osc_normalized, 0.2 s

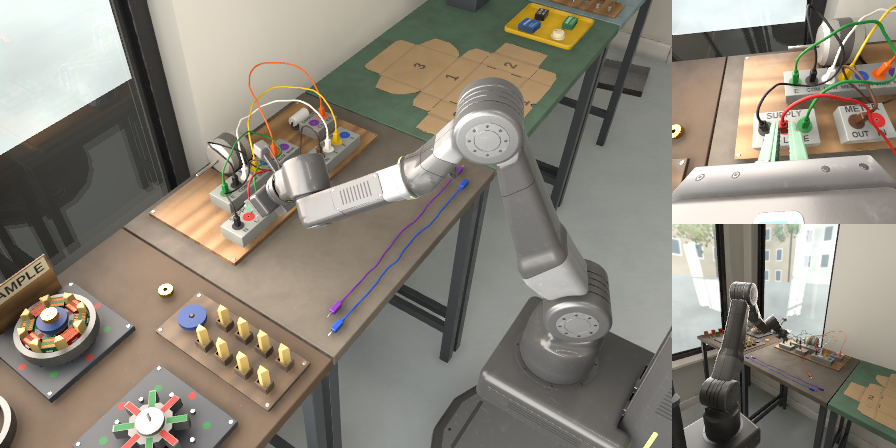R 706 173 913, 70 0 -71, 0 -100 0, 11. Base. Camera -49 845 1839, 44 -55 -71, -80 -60 -3

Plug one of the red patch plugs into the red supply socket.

[0.063, 0.001, -0.043, 0.000, 0.000, 0.000, 1.00, 0.000, 0.000, 0.000]
